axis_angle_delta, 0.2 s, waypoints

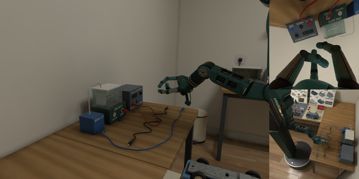R 465 -165 141, 96 -11 -26, 28 64 72, 25, tips 0 30 106, 14 8 152, -14 8 152. Base. Camera 373 749 354, 24 -94 -23, -97 -25 -1

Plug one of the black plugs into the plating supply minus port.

position: -1.1 -2.1 -2.4; rotation: -0.69 0.73 0.06 38.0; gripper: 2.4; thumb: 0.0 0.0 -0.1; index: 0.0 0.0 0.0; middle: 0.0 0.0 0.0
base: 0.1 0.0 0.0
